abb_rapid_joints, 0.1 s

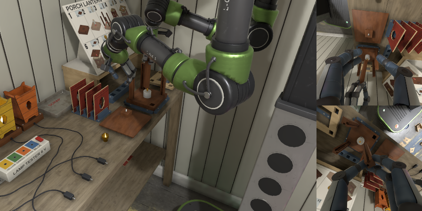R joints -32 -1 108 -40 -91 -110, 463 -73 232, 7 1 -100, -72 69 -4, 1, tips 0 -12 144, 12 14 147, -12 -1 143. L joints -13 -12 114 1 -58 -152, 456 87 216, 5 -34 -94, 99 14 0, 34, tips 0 26 145, 12 -25 146, -12 -26 147. Torso joints 843. Base. Camera -115 742 668, 44 -71 -55, -83 -56 6
T_ROB_R: MoveAbsJ [-31.7,-1.0,107.8,-40.0,-90.6,-109.7], vmax, fine, tool0;
T_ROB_R: g_MoveTo 1.5;
T_ROB_R: Set_thumb [0.0,-12.2,143.8];
T_ROB_R: Set_index [11.5,14.0,146.7];
T_ROB_R: Set_middle [-11.5,-1.3,142.6];
T_ROB_L: MoveAbsJ [-13.1,-12.2,114.4,0.7,-58.0,-151.5], vmax, fine, tool0;
T_ROB_L: g_MoveTo 33.6;
T_ROB_L: Set_thumb [0.0,25.7,145.4];
T_ROB_L: Set_index [11.5,-24.6,146.3];
T_ROB_L: Set_middle [-11.5,-25.6,146.9];
Set_torso [843.1];
Set_base [0.0,0.0,0.0];

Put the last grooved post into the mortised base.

T_ROB_R: MoveAbsJ [-35.6,-5.6,110.1,-39.1,-84.9,-115.0], vmax, fine, tool0;
T_ROB_R: g_MoveTo 0.0;
T_ROB_R: Set_thumb [0.0,3.2,136.9];
T_ROB_R: Set_index [11.5,-8.0,136.6];
T_ROB_R: Set_middle [-11.5,-4.5,141.2];
T_ROB_L: g_MoveTo 33.5;
T_ROB_L: Set_thumb [0.0,25.9,145.5];
T_ROB_L: Set_index [11.5,-24.2,146.3];
T_ROB_L: Set_middle [-11.5,-25.7,147.0];
Set_base [-0.1,-0.1,0.0];
